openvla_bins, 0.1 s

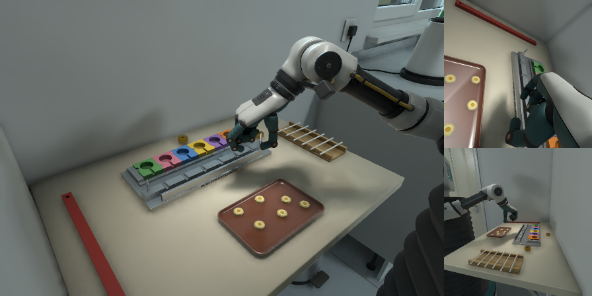R 67 8 623, -2 84 54, -98 9 -19, 20, tips 17 25 106, 16 75 108, 6 44 74, -10 40 66, -21 39 59. Base. Camera 425, 2 -85 -53

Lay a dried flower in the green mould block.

131 140 122 128 113 119 49 128 128 128 128 129 128 128 128 128 128 128 128 128 128 128 128 128 128
